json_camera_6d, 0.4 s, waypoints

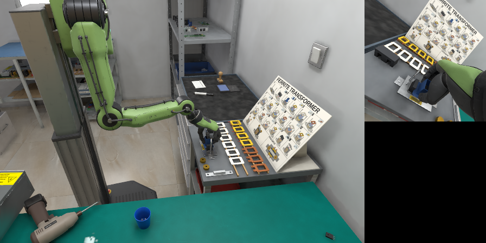R 118 86 1021, 3 86 51, 99 -8 8, 26, tips 15 26 124, 24 67 125, 7 68 125, -10 38 62. Base. Camera 1519, -1 -84 -54
{"arm": {"position": [0.118, 0.086, 1.021], "rotation": [-0.108, -0.509, 0.854, 0.994, -0.085, 0.075], "gripper": 0.026, "thumb": [0.015, 0.026, 0.124], "index": [0.024, 0.067, 0.125], "middle": [0.007, 0.068, 0.125], "ring": [-0.010, 0.038, 0.062]}, "base": [0.000, 0.000, 0.000]}

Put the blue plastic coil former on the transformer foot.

{"arm": {"position": [0.117, 0.086, 1.021], "rotation": [-0.108, -0.508, 0.854, 0.994, -0.085, 0.075], "gripper": 0.026, "thumb": [0.015, 0.025, 0.124], "index": [0.023, 0.069, 0.125], "middle": [0.007, 0.069, 0.125], "ring": [-0.010, 0.039, 0.062]}, "base": [0.000, 0.000, -0.001]}
